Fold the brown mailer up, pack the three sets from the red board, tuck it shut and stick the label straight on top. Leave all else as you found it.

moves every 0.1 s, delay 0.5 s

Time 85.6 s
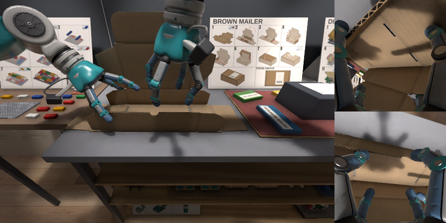C535 R503531313481598504413481545081t500453623i547500623m500547623r453500623e585475299 L464546328560580502421560495126t500569624i577500621m500426622r424500622e384509273 E500536

R533515500508494515500
R531514500508494515500
R520509501506496510500
hold
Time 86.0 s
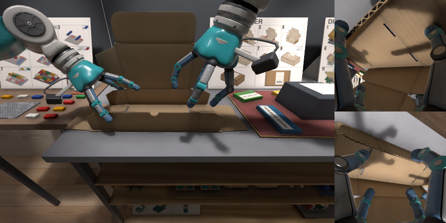C535 R516533314465594504411465529081t500453623i547500623m500547623r453500623e602478293 L464546328560580502420560495126t500569624i577500621m500426622r424500622e384509273 E500536

R500500501
hold
hold
hold
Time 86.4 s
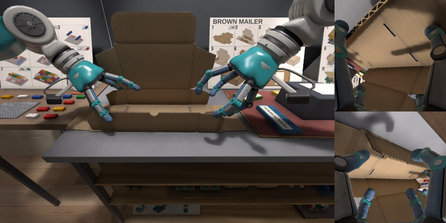C535 R529538314444582511419443515081t500453623i547500623m500547623r453500623e623485276 L464546328560580502420560495126t500569624i577500621m500426623r424500621e384509273 E500536

hold
R499501501
hold
R500500501
hold
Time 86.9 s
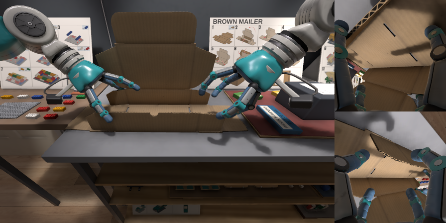C535 R529539315444582511419443515081t500453623i547500623m500547623r453500623e624485276 L464546328560580502420560495126t500569624i577500621m500426623r424500621e384509273 E500536

hold
L503511500
L503511502
hold
L502511502
hold
